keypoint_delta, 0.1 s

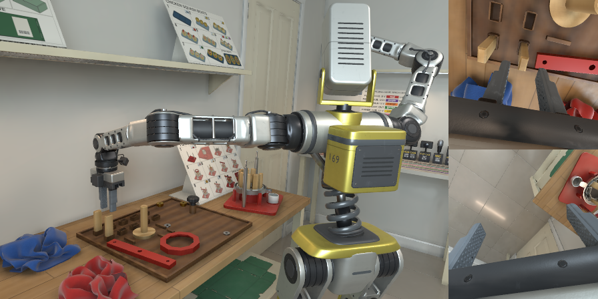R 503 4 1338, 0 100 0, -97 0 -26, 110. L -359 398 985, 1 100 0, 82 0 -57, 36. Base. Camera 522, 1 20 98, 100 -4 0

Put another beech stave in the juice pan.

R500500500 L501503500498500500498500500 B500500500
